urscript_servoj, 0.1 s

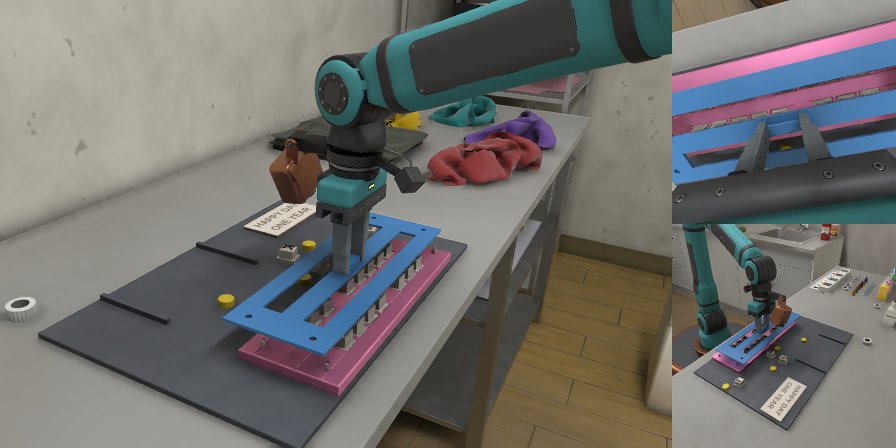R joints 4 -7 118 0 68 -18, 565 -36 75, 1 0 -100, -23 97 0, 37. Camera 117 527 437, 59 -70 -40, -75 -66 4
servoj([0.0727, -0.1181, 2.0584, 0.0027, 1.1937, -0.3067])
rq_move(168)

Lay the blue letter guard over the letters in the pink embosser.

servoj([0.0921, -0.1388, 2.0956, -0.0039, 1.1809, -0.3215])
rq_move(192)
